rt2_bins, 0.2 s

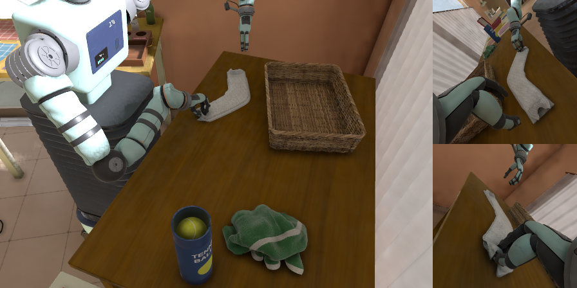R 375 101 797, 18 25 -95, 58 76 30, 4, tips 13 23 105, 18 40 105, 3 40 106. L 441 433 912, 0 0 -100, -34 94 0, 44, tips 13 -11 104, 18 -67 105, 3 -68 105. Base. Camera 686 -743 1514, -21 68 -70, 96 29 0

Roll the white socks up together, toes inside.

0 128 129 128 132 125 128 253 128 131 128 128 128 128 128 128 128 128 128 128 128 128 128 116 128 128 128 128 128 128 128 128 128 128 128 128
